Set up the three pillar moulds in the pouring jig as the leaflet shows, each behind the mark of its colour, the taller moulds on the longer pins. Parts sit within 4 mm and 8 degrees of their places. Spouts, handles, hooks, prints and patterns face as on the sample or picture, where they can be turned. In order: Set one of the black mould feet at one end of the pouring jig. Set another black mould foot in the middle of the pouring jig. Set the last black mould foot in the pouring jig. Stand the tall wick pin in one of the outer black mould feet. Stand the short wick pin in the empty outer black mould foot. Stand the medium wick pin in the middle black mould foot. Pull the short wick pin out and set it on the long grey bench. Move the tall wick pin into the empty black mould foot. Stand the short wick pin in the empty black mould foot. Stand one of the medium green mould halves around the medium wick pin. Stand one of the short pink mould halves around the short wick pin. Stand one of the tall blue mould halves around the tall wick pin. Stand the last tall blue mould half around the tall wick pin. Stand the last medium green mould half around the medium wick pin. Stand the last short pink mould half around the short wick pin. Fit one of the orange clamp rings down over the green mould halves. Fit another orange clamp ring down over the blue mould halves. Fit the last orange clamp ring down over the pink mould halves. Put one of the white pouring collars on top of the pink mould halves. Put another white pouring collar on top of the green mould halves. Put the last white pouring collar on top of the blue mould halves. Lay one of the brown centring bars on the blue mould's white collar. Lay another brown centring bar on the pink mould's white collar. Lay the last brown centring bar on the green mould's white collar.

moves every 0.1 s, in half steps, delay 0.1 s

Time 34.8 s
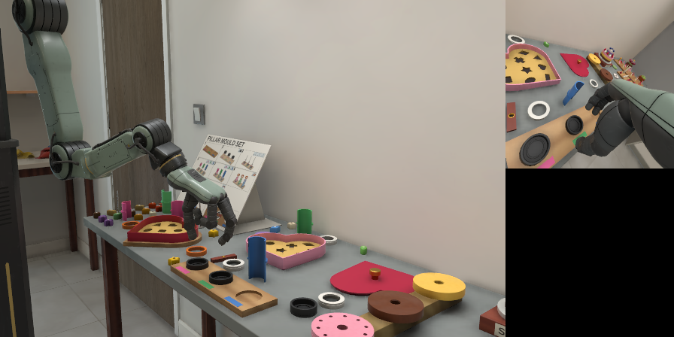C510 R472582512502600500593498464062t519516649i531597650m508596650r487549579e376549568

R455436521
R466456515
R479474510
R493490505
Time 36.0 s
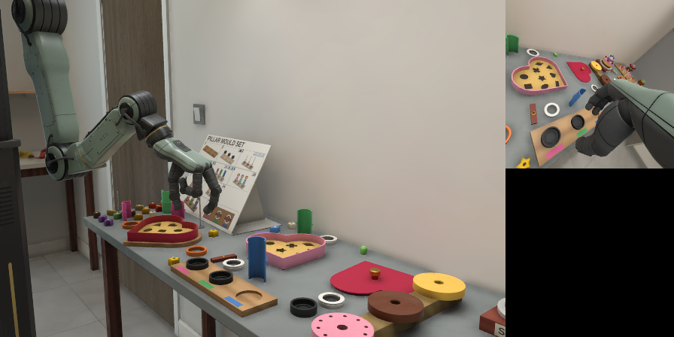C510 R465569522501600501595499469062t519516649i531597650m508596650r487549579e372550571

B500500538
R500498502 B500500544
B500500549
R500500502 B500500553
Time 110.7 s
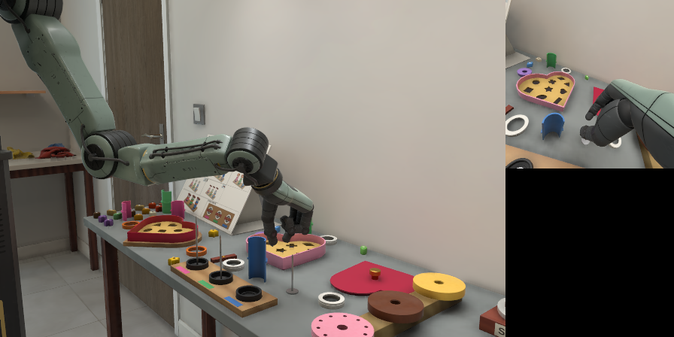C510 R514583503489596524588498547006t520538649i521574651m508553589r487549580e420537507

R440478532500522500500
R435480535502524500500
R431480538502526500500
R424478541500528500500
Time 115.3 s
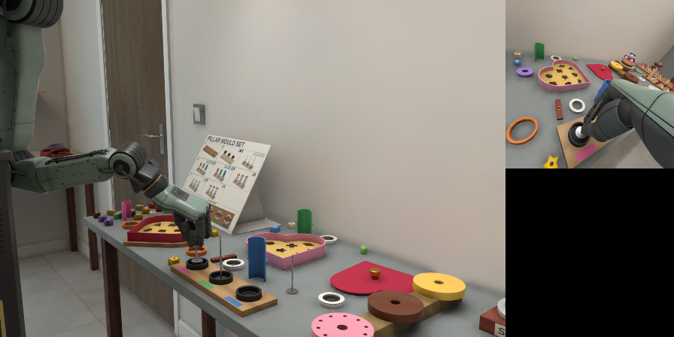C510 R464593528509596525598496481000t519544649i522564651m508553585r487549576e346549539

R492462433
R491470416
R501476410
R515484411
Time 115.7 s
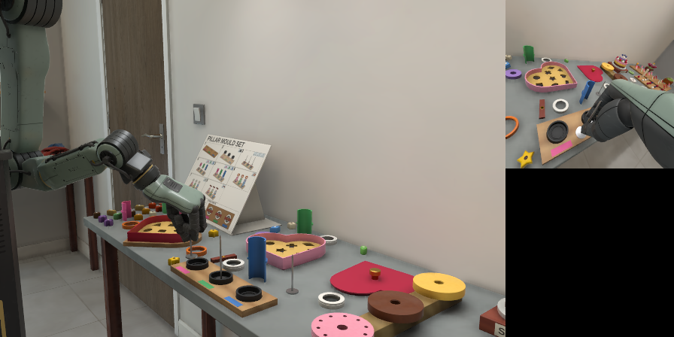C510 R463585512509596525598496481000t519544649i522564651m508553585r487549576e353550542

R540494416
R562500427
R579506443
R587512455498500500500
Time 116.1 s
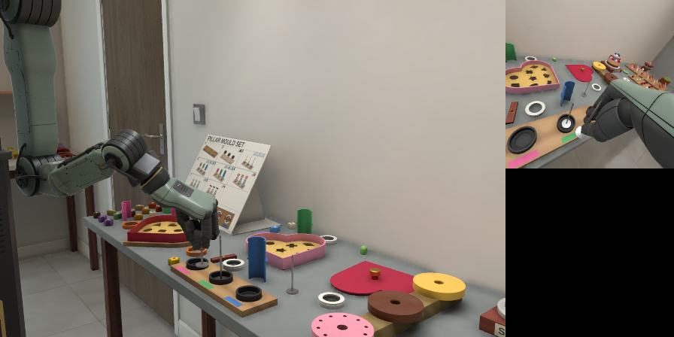C510 R473584495508596526598497481000t519544649i522564651m508553585r487549576e369552534

R586514463
R580514468
R566514477
R546514485
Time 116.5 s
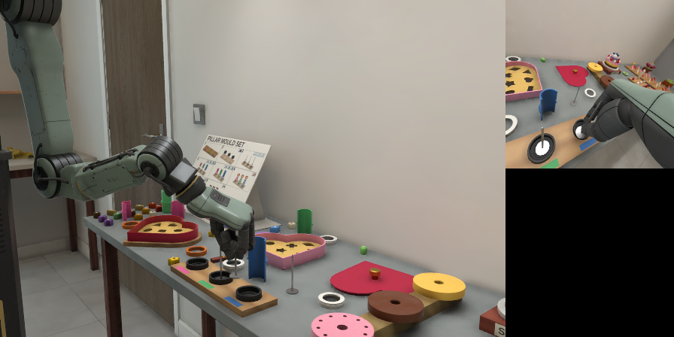C510 R492587487508596525598497481000t519544649i522564651m508553585r487549576e385551522

R526520493
R511526498
R502518500
R500506500
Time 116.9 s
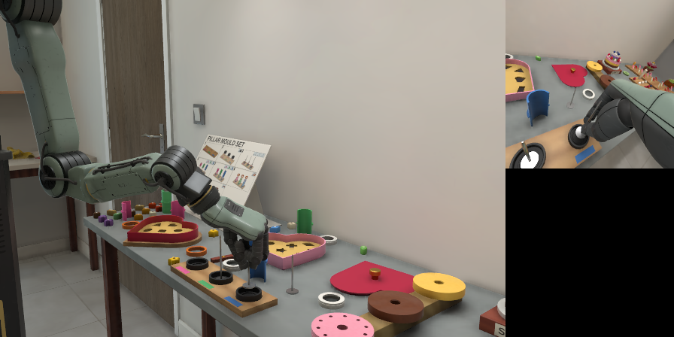C510 R497592486508596525598497481000t519544649i522564651m508553585r487549576e391550519

hold
hold
R500504500502500502500
R500510500503500505500
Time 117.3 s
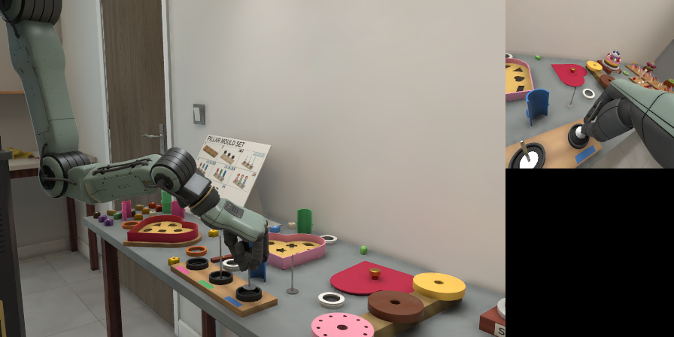C510 R497593485508596525598496481000t519544649i522564651m508553585r487549576e390550519

R500516500
R500518500502500502500
R500514500
R502508500
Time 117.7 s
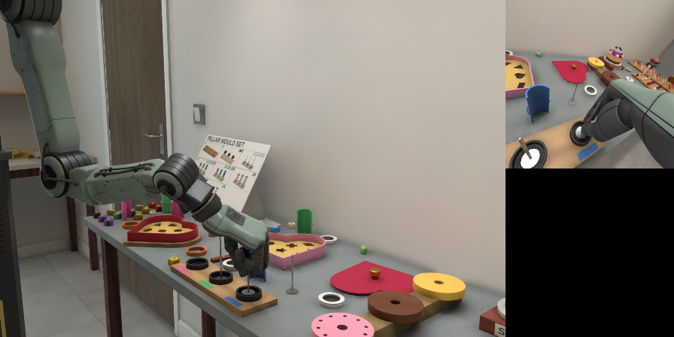C510 R497596486506596527598499481000t519544649i522564651m508553585r487549576e391550519

R500508500
R500506500
R500504500
hold
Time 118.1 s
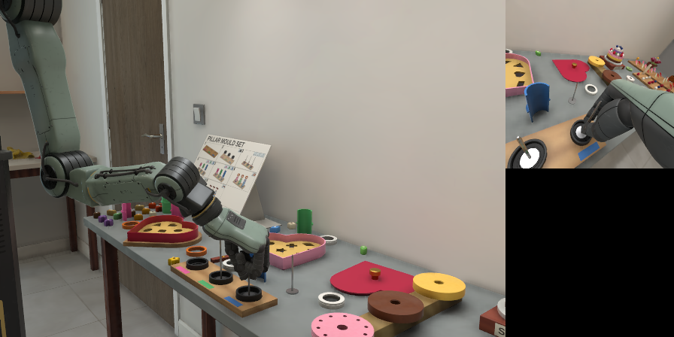C510 R497598486506596527598499481000t519544649i522564651m508553585r487549576e392550519

hold
Rt501503499i500498499r500500499
Rt500501500i500499500r500500499
Rt500499500i500501500r500500501
Rr500500501
Ri500503501
Rt500500499
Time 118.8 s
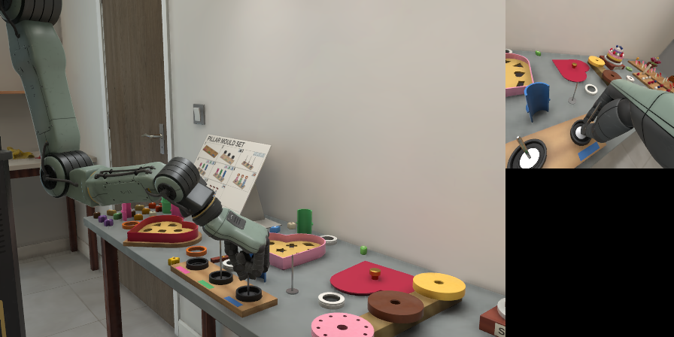C510 R497598486506596527598499481000t519542650i522562650m508553585r487549576e392550519

Rt500498499i499506500
Rt500494500i498511500m500500501r500500501
Rt500494500i498510499m500500503r500500502
Rt500497500i499507499r500500503
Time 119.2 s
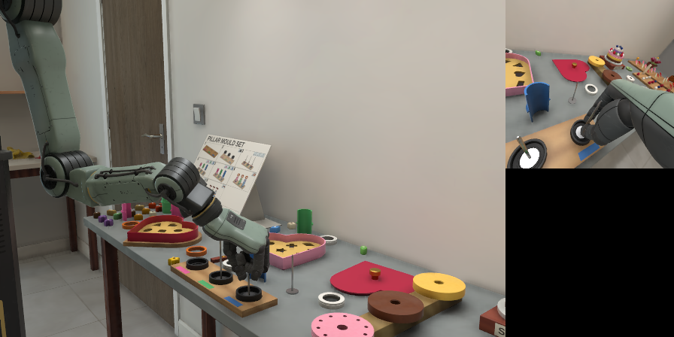C510 R497598486506596527598499481003t519539649i521569652m508553586r487549577e392550519

Rt500501500
Rm500500502
Rt500501500
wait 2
R500480500
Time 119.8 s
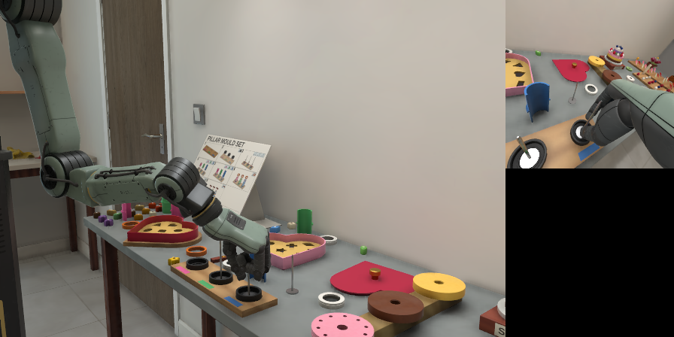C510 R497598486506596527598499481006t519538649i521574651m508553589r487549579e392550519

R500456500
R500430500
R500410500
R500406500
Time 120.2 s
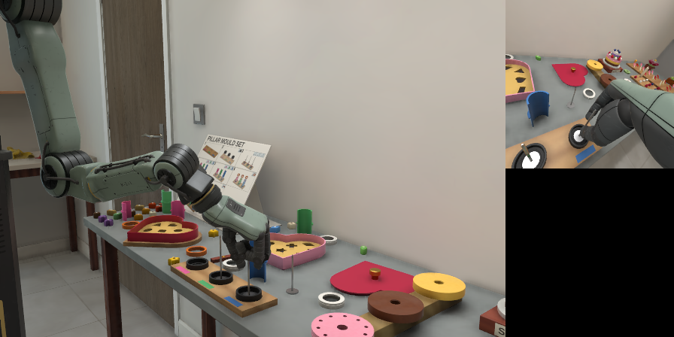C510 R497589486506596526598499481006t519538649i521574651m508553590r487549579e392549518

R500416500
R507438504
R519462508500498500500
R537494518500496500500
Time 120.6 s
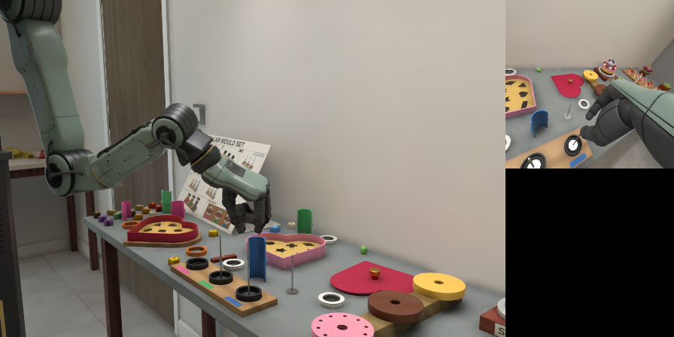C510 R498571486506596526598499481006t519538649i521574651m508553590r487549579e396548516

R557518528498494498500
R572536538498492498500
R576546538498492498500
R565546532499494496500
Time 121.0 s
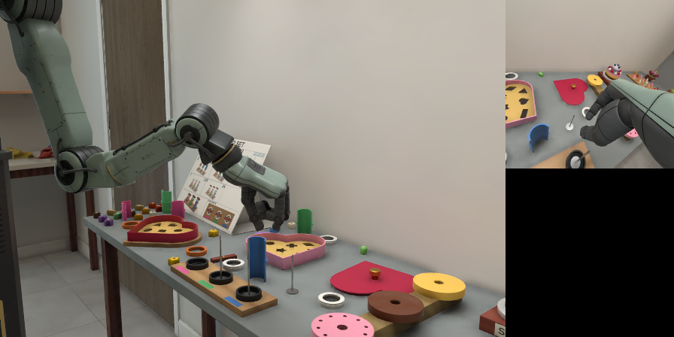C510 R509573492506596526599498485006t519538649i521574651m508553590r487549579e403546515

R550538525499496496500
R530536514499498496500
R511534506
R502522502498500498500
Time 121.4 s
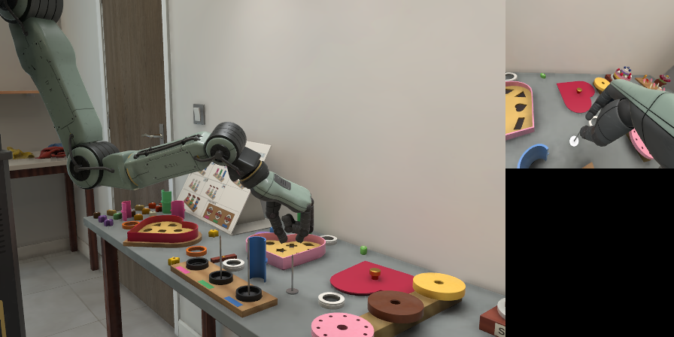C510 R521582498506596526599497489006t519538649i521574651m508553590r487549579e409544515

R500508500
hold
hold
R500520500
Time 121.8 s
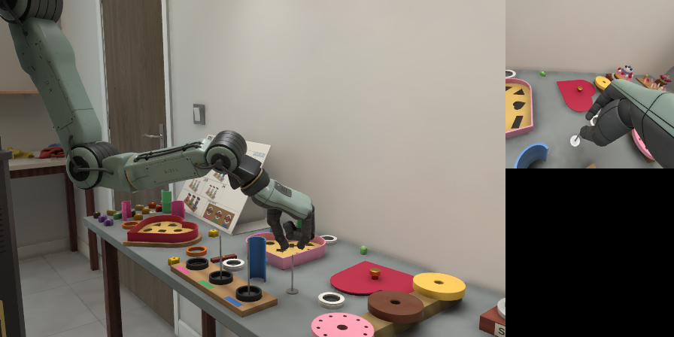C510 R521585498507597525599496489006t519538649i521574651m508553590r487549579e408544516

R500542500
R500556502502498500500
R500560500
R500550498
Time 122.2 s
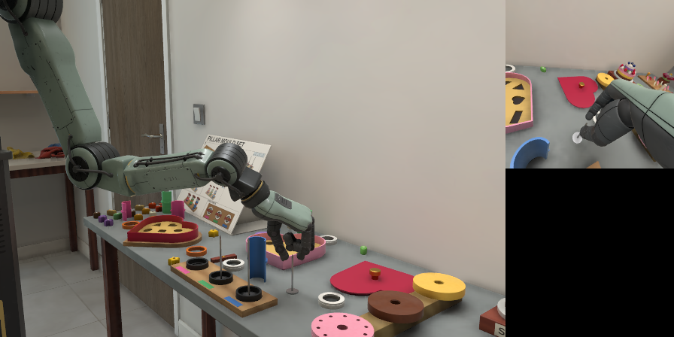C510 R521593498506596526599496490006t519538649i521574651m508553590r487549579e408544516

R500534498
R500516500
hold
hold
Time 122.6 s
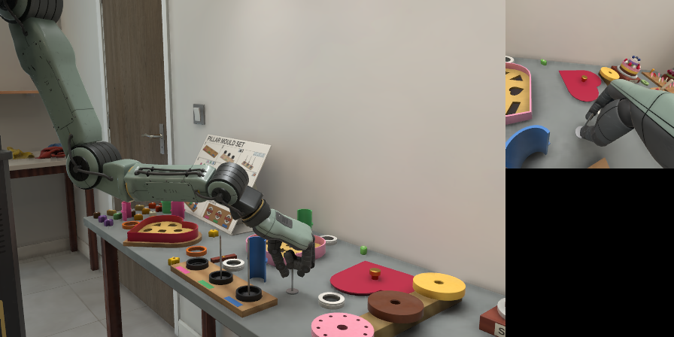C510 R522601498506596526599496490006t519538649i521574651m508553590r487549579e409544515

hold
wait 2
Rt500505500i501495500
Rt500506500i501493500
Rt500506500i501493500
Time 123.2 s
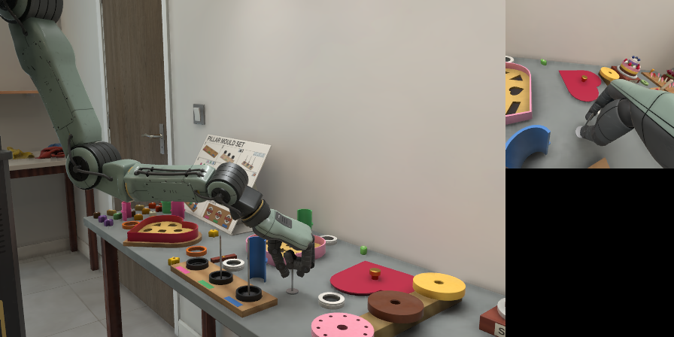C510 R521601498507596526599496490003t519540649i521572651m508553590r487549579e408544516

Rt500506500i501493500
Rt500505500i501494500
Rt500506499
R500500502t500503498i500495498m500500499
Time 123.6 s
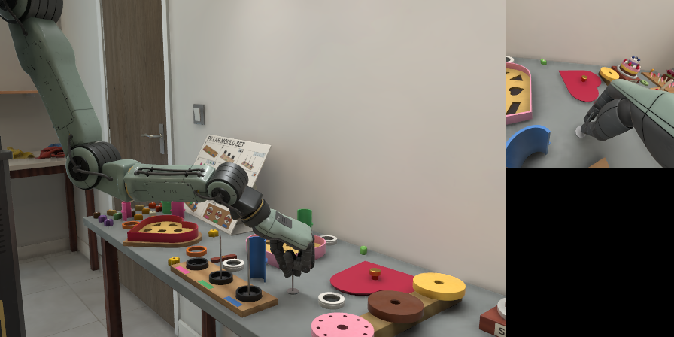C510 R522601498507596526599496490000t519546650i522566651m508553590r487549579e408544516

Rm500500497r500500498
Rr500500497
Rt501503499m500500497
hold
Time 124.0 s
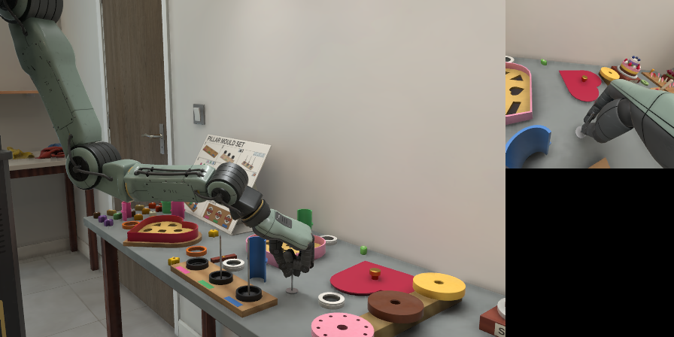C510 R521601498507596526599496490000t519545648i522565650m508553587r487549577e408544516

hold
R500482500
R498460500
R496440501
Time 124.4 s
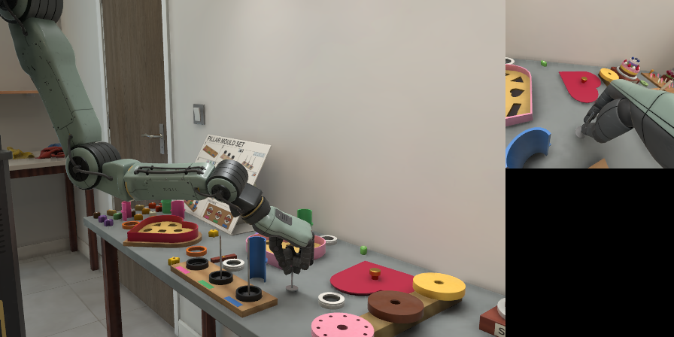C510 R522599498507596526599496490000t519545649i522565650m508553586r487549577e408544516

R487426501500502500500
R470426506
R448436512500502500500
R432456522500504502500
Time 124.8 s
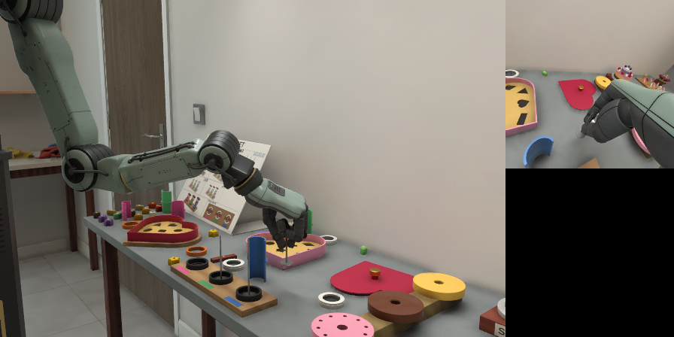C510 R517583499508596525599495489000t519545649i522565650m508553586r487549577e405546517

R422474532
R415490543502502500500
R414502549502502500500
R415510554502504502500
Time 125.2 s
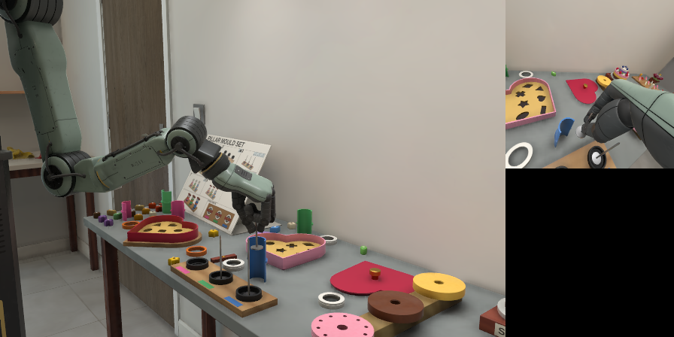C510 R499578506509596525599495486000t519545649i522565650m508553586r487549576e391550523

R415514556
R416516558502502502500
R419518556500504500500
R423518555
